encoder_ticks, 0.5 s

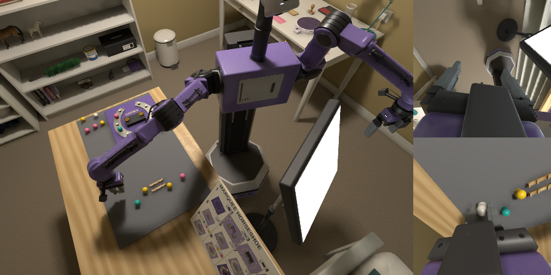R joints 115 29 -57 71 68 -70 116, 369 -697 79, 1 0 -100, -5 100 0, 24. L joints 160 -16 -37 105 50 -82 -19, 439 390 306, 0 0 -100, 0 -100 0, 94. Torso joints 737. Base. Camera 834 -356 1060, -56 8 -83, 19 98 -3
3357,2374,1404,2852,2825,1251,3363,24,3865,1869,1631,3245,2612,1119,1835,94,737,0,0,2048

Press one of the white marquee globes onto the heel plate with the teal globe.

3482,2386,1265,3053,2834,1288,3138,1,3864,1869,1631,3245,2612,1121,1834,94,738,0,0,2048
